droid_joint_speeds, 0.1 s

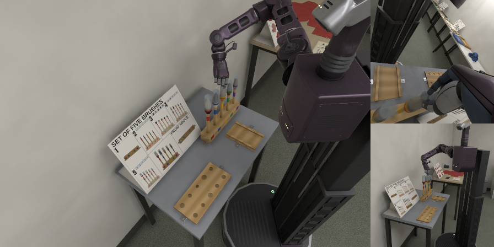R joints 55 99 -81 111 127 -67 -102, 265 -356 280, 0 0 -100, -12 99 0, 4, tips 13 27 105, 13 51 106, 5 37 63, -8 34 55, -18 32 50. Torso joints 804. Base. Camera 389 496 1058, 5 -63 -77, -100 0 -7

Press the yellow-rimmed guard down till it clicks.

[-0.04, -0.07, -0.06, -0.08, 0.00, 0.06, -0.07, 0.95, 0.000, 0.000, 0.000, 0.000, 0.000, 0.000, 0.000, 0.000, 0.000, 0.000, 0.000, 0.000, 0.000, 0.000, 0.000, -0.001, 0.000, 0.000, 0.00]
